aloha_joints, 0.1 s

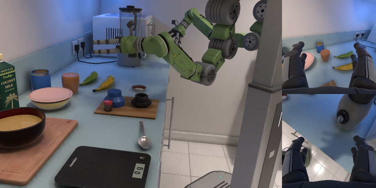R joints -2 13 61 44 88 -128 69, 616 -14 150, 15 66 -74, 99 -14 7, 126, tips 18 -74 147, 18 74 147, -18 74 147, -18 -74 147. L joints 92 -15 55 86 102 -95 67, 305 644 245, 93 34 -12, 34 -94 0, 126, tips 18 74 147, 18 -74 147, -18 -74 147, -18 74 147. Torso joints 720. Base. Camera -635 1232 437, 72 -60 -34, -63 -78 4
[1.607, -0.269, 0.967, 1.499, 1.788, -1.665, 1.175, 1.00, 0.018, 0.074, 0.147, 0.018, -0.074, 0.147, -0.018, -0.074, 0.147, -0.018, 0.074, 0.147, -0.032, 0.234, 1.065, 0.776, 1.528, -2.226, 1.209, 1.00, 0.018, -0.074, 0.147, 0.018, 0.074, 0.147, -0.018, 0.074, 0.147, -0.018, -0.074, 0.147, 0.720, 0.000, 0.000, 0.000]

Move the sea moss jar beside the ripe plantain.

[1.613, -0.266, 0.965, 1.494, 1.796, -1.669, 1.173, 1.00, 0.018, 0.074, 0.147, 0.018, -0.074, 0.147, -0.018, -0.074, 0.147, -0.018, 0.074, 0.147, -0.035, 0.225, 1.073, 0.783, 1.527, -2.228, 1.215, 1.00, 0.018, -0.074, 0.147, 0.018, 0.074, 0.147, -0.018, 0.074, 0.147, -0.018, -0.074, 0.147, 0.720, 0.023, -0.006, -0.089]
